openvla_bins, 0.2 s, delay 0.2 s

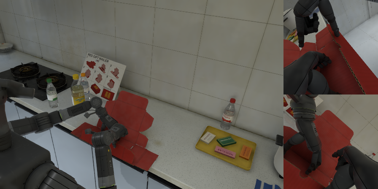R -122 231 1209, 16 58 80, 41 -78 48, 71, tips 14 -12 123, 15 104 124, 7 43 75, -10 40 66, -21 39 59. L -190 252 1299, -5 89 45, -88 -25 41, 86, tips 15 4 124, 21 -97 125, 4 -98 125, -12 -98 122, -27 -97 106. Base. Camera 1702, 4 -86 -51

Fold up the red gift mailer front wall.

128 134 132 124 126 129 137 129 128 128 128 128 128 128 128 128 128 128 128 128 128 128 128 128 128 128 128 128 189 128 128 128 128 128 128 128 129 128 128 128 128 128 128 128 128 128 128
